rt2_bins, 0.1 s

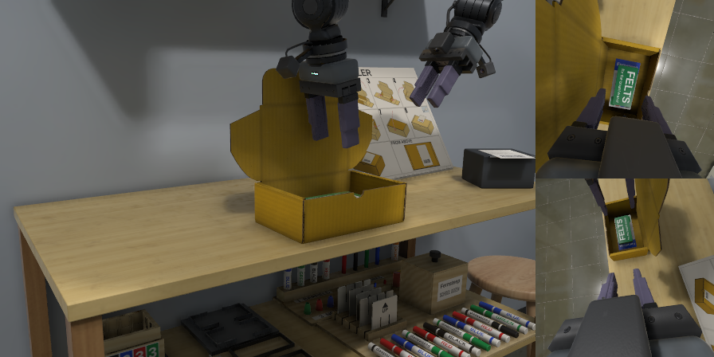R 313 -215 208, -1 62 -79, 100 0 -1, 31. L 318 -5 151, 5 -21 -98, -100 -1 -5, 66. Base. Camera -326 535 254, 83 -52 -21, -54 -84 0

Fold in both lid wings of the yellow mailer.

0 144 131 126 128 128 126 171 125 145 131 122 130 127 174 128 128 128
